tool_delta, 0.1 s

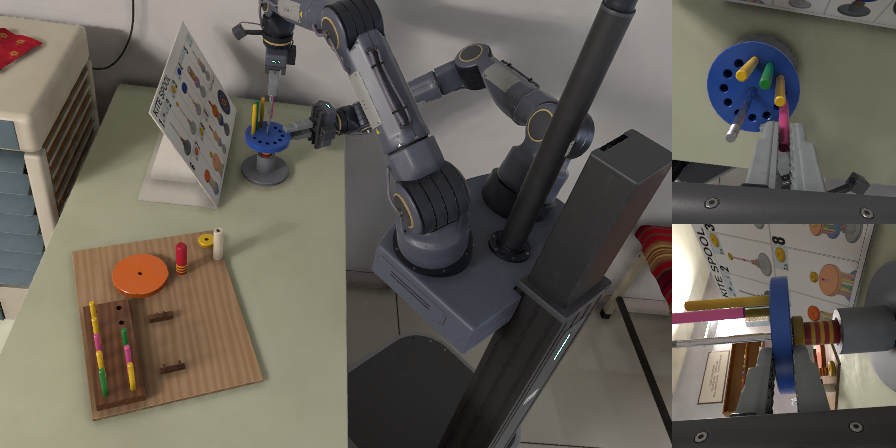R 19 991 1353, -87 0 -50, 0 100 0, 14. L -29 877 1363, 0 100 0, -6 0 100, 8. Base. Camera 1100, 10 69 72, 99 -14 0

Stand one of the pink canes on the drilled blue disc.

R500500500500500500486 L503499501500500500492 B500500500
